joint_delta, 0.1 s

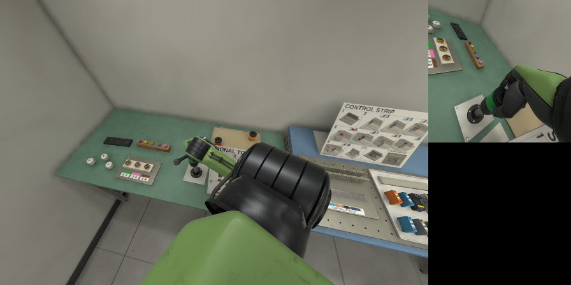R joints -9 22 131 -90 38, 404 -271 212, 1 0 -100, 88 -47 0, 28, tips 11 17 124, 16 76 126, 6 45 69, -10 41 62. Torso joints 829. Base. Head -52 54. Camera 96 -56 814, 36 -46 -81, -79 -61 0

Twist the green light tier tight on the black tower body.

R501505500493508506t504496500i499504499m500500500r500500499 B500500500 E501500
